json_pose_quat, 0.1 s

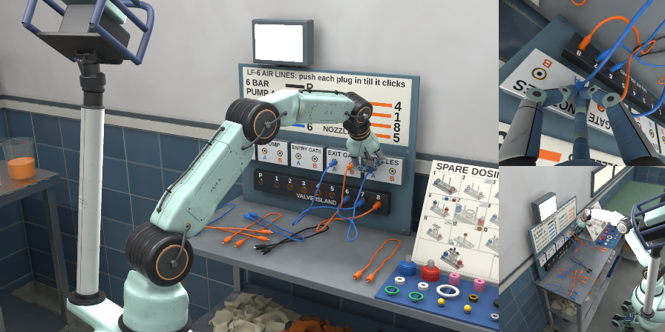R 717 -43 1086, 52 16 -84, -30 95 -1, 1, tips 0 -16 143, 4 2 146, -5 0 147. Base. Camera -729 -995 1677, 67 67 -32, 70 -71 -3
{"arm": {"position": [0.717, -0.043, 1.086], "rotation": [0.283, -0.146, 0.947, 0.040], "gripper": 0.001, "thumb": [0.000, -0.016, 0.143], "index": [0.004, 0.002, 0.146], "middle": [-0.005, 0.000, 0.147]}, "base": [0.000, 0.000, 0.000]}

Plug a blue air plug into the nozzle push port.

{"arm": {"position": [0.715, -0.045, 1.083], "rotation": [0.280, -0.144, 0.948, 0.040], "gripper": 0.034, "thumb": [0.000, -0.007, 0.134], "index": [-0.018, -0.011, 0.122], "middle": [0.020, -0.012, 0.121]}}
